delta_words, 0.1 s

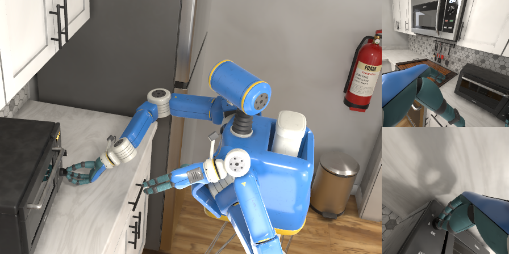R -335 1170 1444, -99 -2 -11, 0 99 -12, 5, tips 14 38 124, 22 55 125, 4 60 125. L 2 877 1080, -63 60 49, 66 8 75, 96, tips 15 12 123, 21 -106 124, 4 -106 125. Base. Camera 2170, 5 54 84, 100 -10 0

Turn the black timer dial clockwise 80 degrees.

R right 8 near 6 tipaway 0 open 6t500496500i501504500m500505500 L down 1 near 2 B500500500
